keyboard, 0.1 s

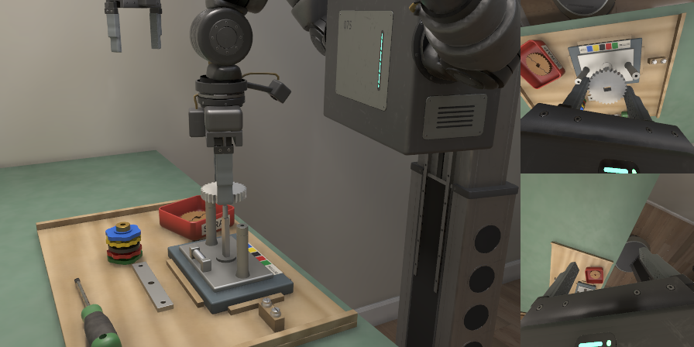R -258 71 1120, 0 100 0, 49 0 87, 110. L -52 241 702, 0 100 0, 13 0 -99, 63. Camera 1239, 0 30 95, 100 0 0

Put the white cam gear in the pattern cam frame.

L> f2 e1 x10
